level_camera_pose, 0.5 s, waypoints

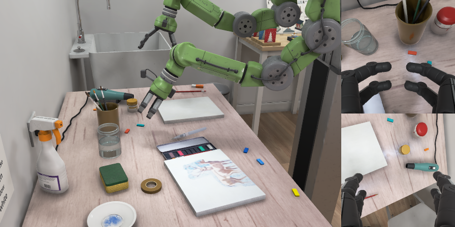R -56 348 1378, -31 95 -9, -95 -31 9, 126, tips 18 -74 147, 18 74 147, -18 74 147, -18 -74 147. L -97 496 1065, -56 83 -6, 6 11 99, 23, tips 18 20 131, 18 -19 130, -18 -19 130, -18 19 130. Base. Camera 592, 0 42 91, 100 0 0
R486587594469595491405469509126t500500500i500500500m500500500r500500500 L476624516444583494506511599023t500500500i500500500m500500500r500500500 B500500500

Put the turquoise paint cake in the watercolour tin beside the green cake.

R486587595 L465634539436577506509500600024
